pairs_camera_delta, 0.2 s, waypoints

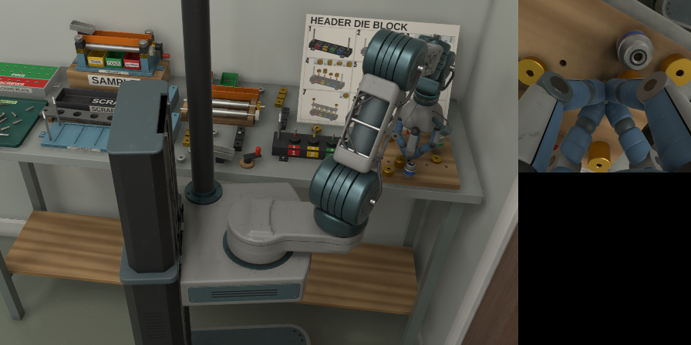R 392 -54 1473, -3 76 65, -91 -29 29, 1, tips 0 -9 157, 10 0 157, 0 11 157, -10 0 158. Base. Camera 963, 3 -76 -65

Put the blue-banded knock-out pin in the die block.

position x=+1 y=-31 z=-26 rotation rx=-0.4 ry=-0.3 rz=-0.4 grip=-1 thumb thumb_x=+0 thumb_y=+9 thumb_z=-5 index index_x=-16 index_y=+0 index_z=-9 middle middle_x=+0 middle_y=-16 middle_z=-10 ring ring_x=+16 ring_y=+0 ring_z=-9 | base forward=+0 left=+0 turn_left=+0.0
